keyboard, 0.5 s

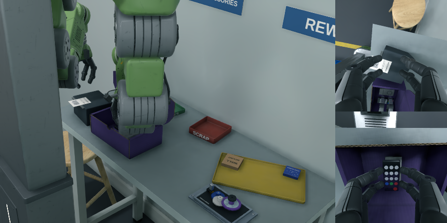R -105 716 1195, 0 100 -1, -70 1 72, 33, tips 18 -24 146, 18 26 146, -18 25 146, -18 -24 146. L -293 643 1366, 0 100 0, 61 -1 79, 40, tips 18 28 147, 18 -28 147, -18 -28 147, -18 28 147. Base. Camera 1581, 2 48 87, 100 -5 0

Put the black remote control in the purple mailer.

R> a3 f24 w3 x4 thumb 0 -8 2 index 0 12 3 middle 0 12 3 ring 0 -11 3 L> x1
